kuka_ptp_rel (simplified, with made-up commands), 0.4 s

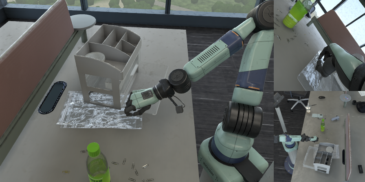R joints -136 -40 -79 139 37 -11 -93, 250 346 91, 27 38 -88, 2 92 40, 0, tips 18 36 106, 19 54 108, 6 44 68, -10 41 61, -21 40 55. Camera -328 595 776, 68 -32 -66, -43 -90 0

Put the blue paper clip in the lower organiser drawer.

PTP_REL {A1 7.20, A2 3.05, A3 -6.34, A4 -11.35, A5 -13.95, A6 26.01, A7 -13.96}
GRIP(0.2)
